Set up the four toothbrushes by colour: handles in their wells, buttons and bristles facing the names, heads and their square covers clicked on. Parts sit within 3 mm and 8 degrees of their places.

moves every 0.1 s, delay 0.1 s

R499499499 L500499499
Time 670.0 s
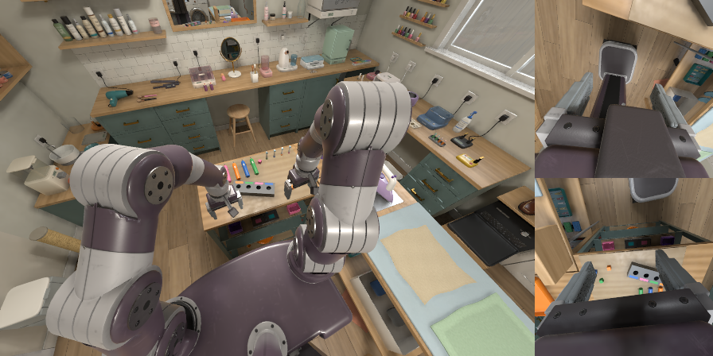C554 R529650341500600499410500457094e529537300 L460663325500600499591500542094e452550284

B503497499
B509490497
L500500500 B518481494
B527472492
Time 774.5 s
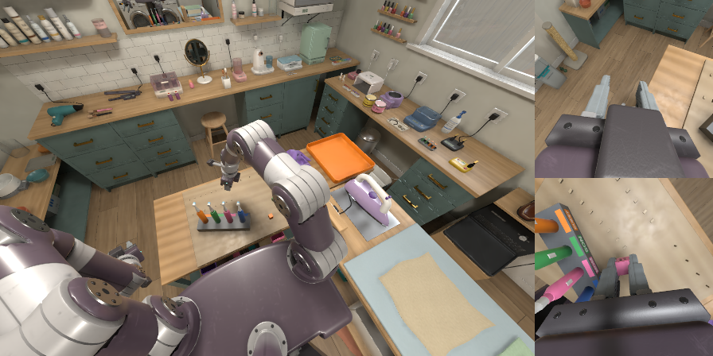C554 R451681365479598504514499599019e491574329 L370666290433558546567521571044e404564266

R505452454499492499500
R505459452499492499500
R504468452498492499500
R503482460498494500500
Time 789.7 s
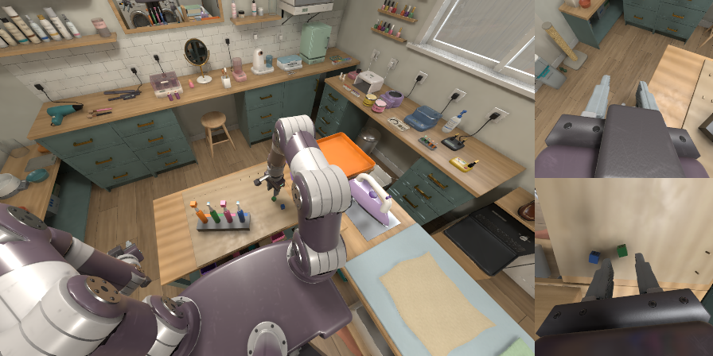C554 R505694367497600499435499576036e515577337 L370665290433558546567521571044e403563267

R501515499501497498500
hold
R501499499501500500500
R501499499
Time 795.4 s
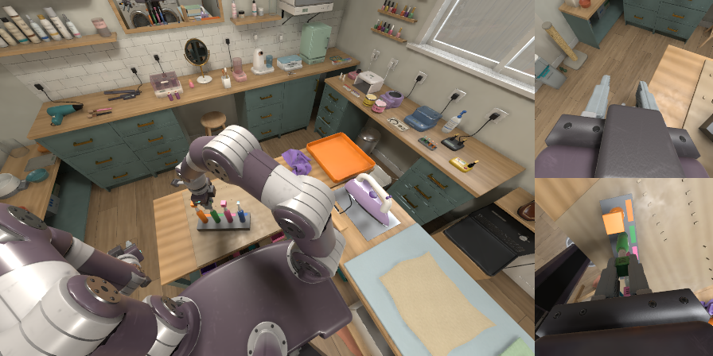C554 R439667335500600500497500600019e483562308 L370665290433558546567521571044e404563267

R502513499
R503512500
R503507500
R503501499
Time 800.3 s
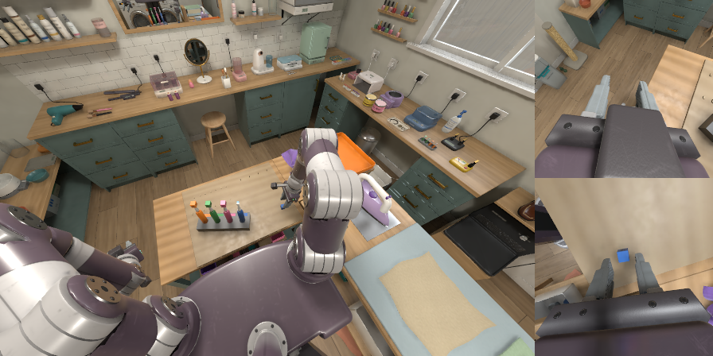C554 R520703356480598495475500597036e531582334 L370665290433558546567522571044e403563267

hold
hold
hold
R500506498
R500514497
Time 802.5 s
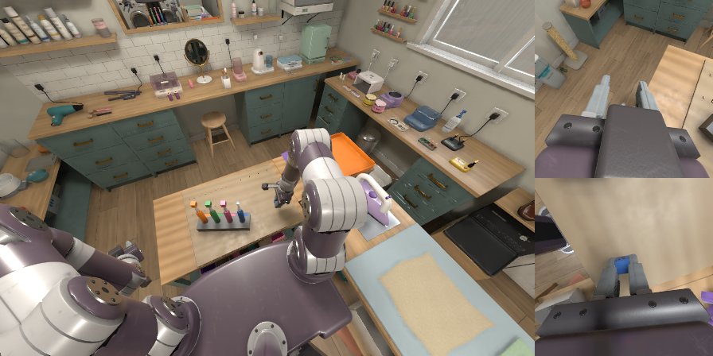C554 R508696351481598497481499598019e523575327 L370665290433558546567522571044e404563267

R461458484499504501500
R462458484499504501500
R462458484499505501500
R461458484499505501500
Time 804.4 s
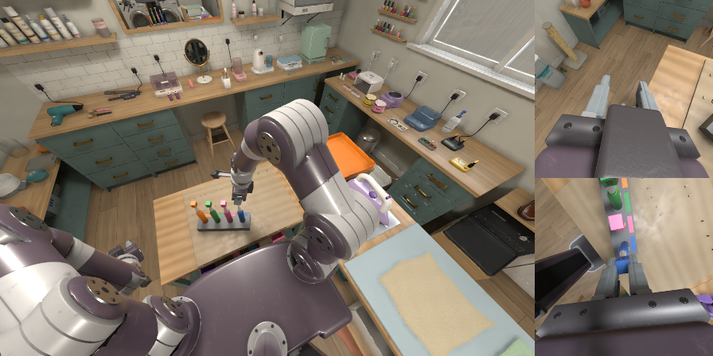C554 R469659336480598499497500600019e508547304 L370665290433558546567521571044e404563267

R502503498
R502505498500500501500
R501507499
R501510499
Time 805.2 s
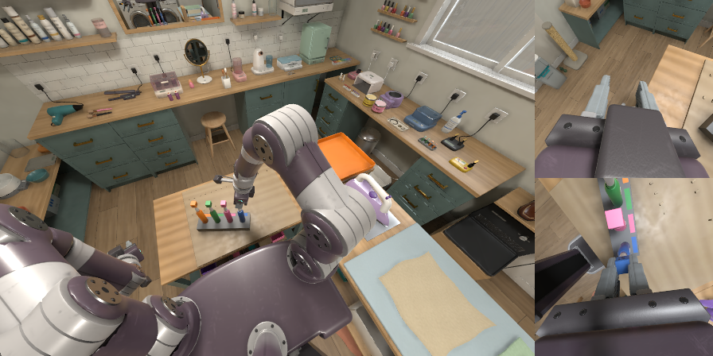C554 R469666336478598499497500600019e506551307 L370665290433558546567521571044e404563267

R502514497
R502514498
R502513499
R502508499
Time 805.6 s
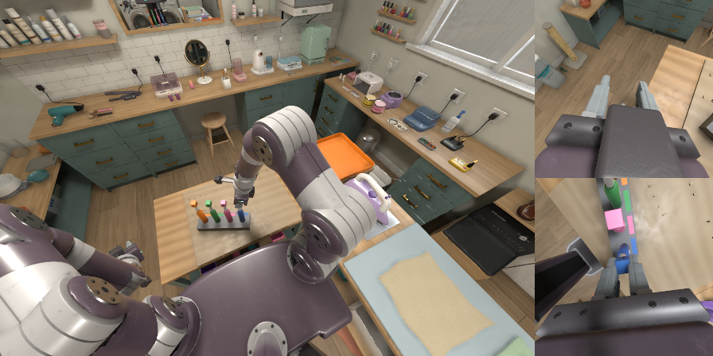C554 R469667337477597500497499600019e505552309 L370665291433557547567521571044e403563268

R502502498
R501495499
R501490499
R501491499
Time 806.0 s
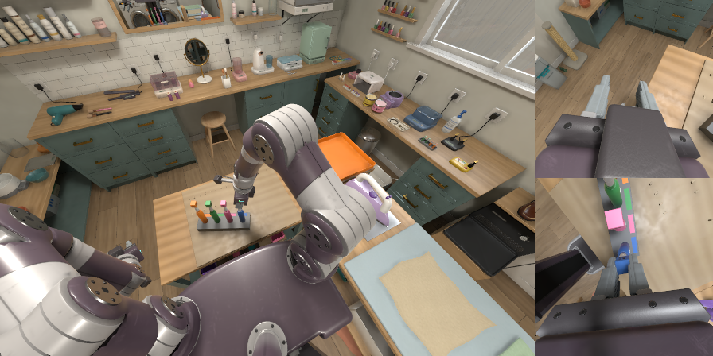C554 R469666335479598499497500600019e506551307 L370665290433558546567521571044e404563267

hold
hold
hold
R501501500
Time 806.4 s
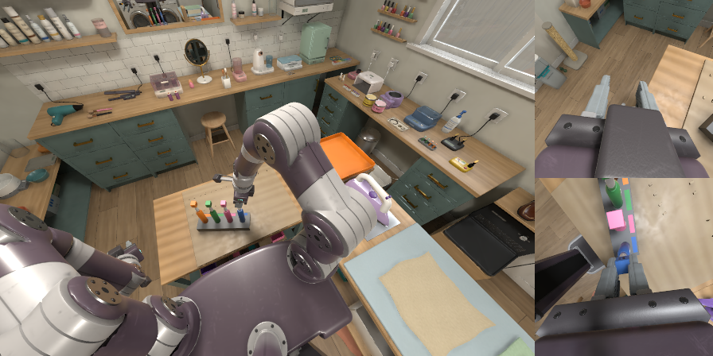C554 R469664335479598499497500600019e506550306 L370665290433558546567521571044e404563267

R501504499
R501505499
R501505499
R501503499
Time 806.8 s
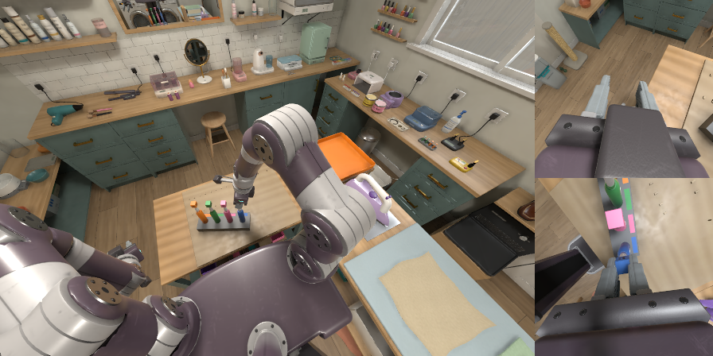C554 R469666335479598499497500600019e506551307 L370665290433558546567521571044e404563267

R501500499501500500517
hold
R501500500
hold
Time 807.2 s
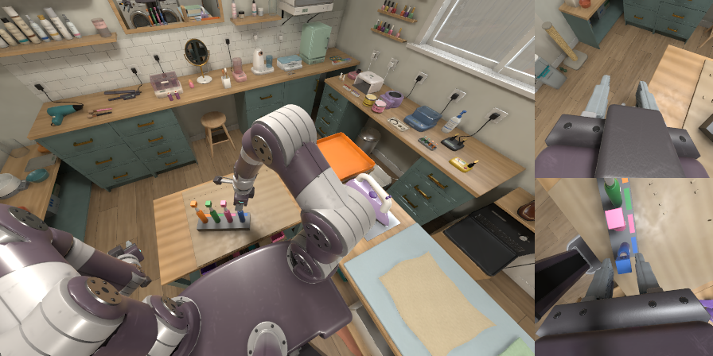C554 R469667335479598500497499600036e505551307 L370665290433558546567521571044e404563267

R502498499
R504489498
R508478496500501500500
R521469489500503500500
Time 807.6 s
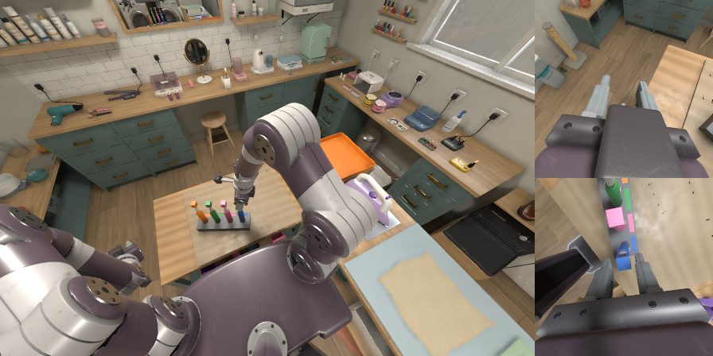C554 R470665335479598500497499600036e506550306 L370665290433558546567521571044e404563267

R532465484500505500524e530474470
R532471484499505500500 Le501500499
R524481487499503500500
R513491493
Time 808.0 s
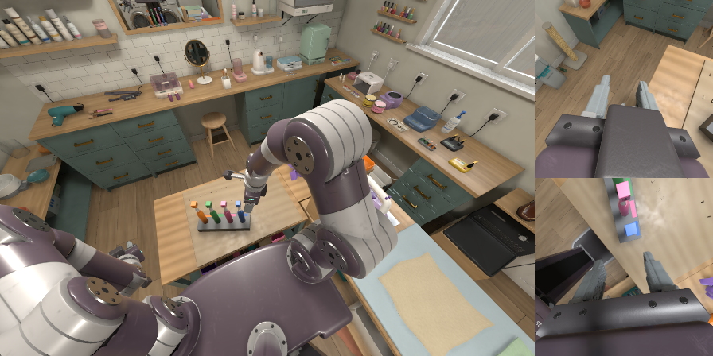C554 R481652329478598501503500600060e518541295 L370666290433558546567521571044e403564267

R504497498500501499500
R501500500
hold
R501500500
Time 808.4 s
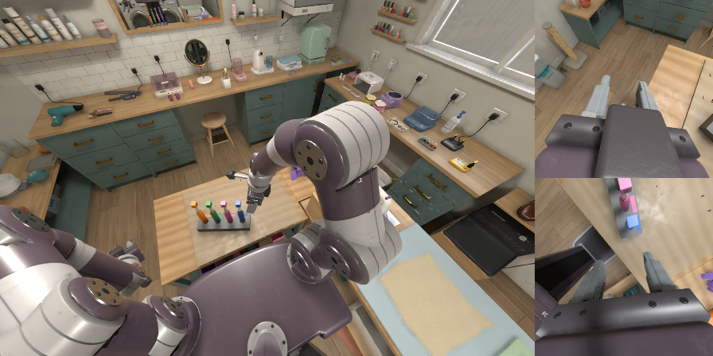C554 R484650328479598501505500600060e521540291 L370666290433558546567521571044e404564267

hold
hold
hold
hold
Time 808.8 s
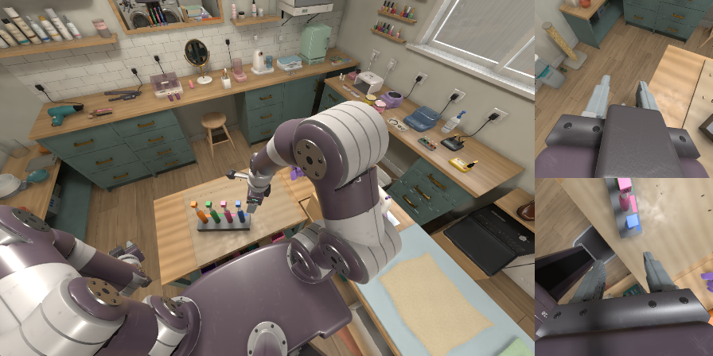C554 R484650328479598501505500600060e521540291 L370666290433558546567521571044e404564267

hold
hold
hold
hold
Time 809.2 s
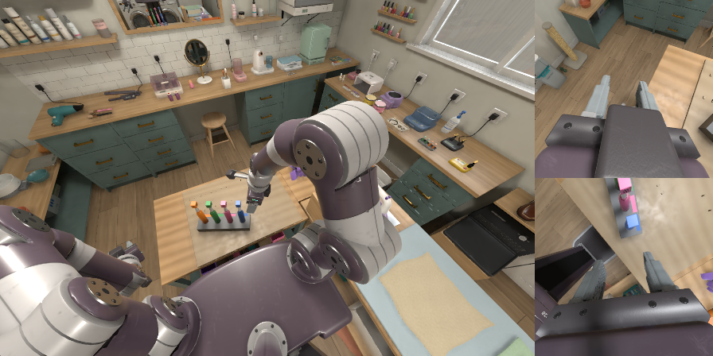C554 R484650328479598501505500600060e521540291 L370666290433558546567521571044e404564267

hold
hold
hold
hold
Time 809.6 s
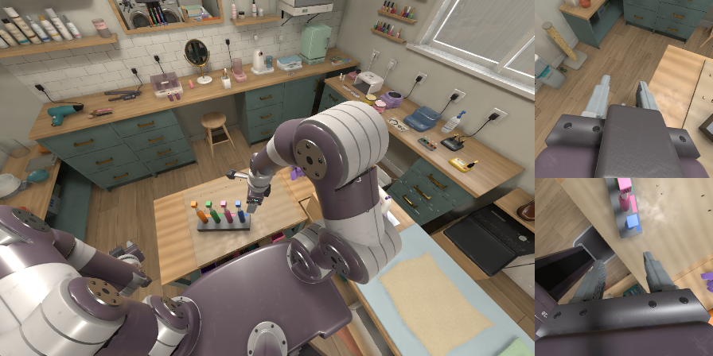C554 R484650328479598501505500600060e521540291 L370666290433558546567521571044e404564267

done
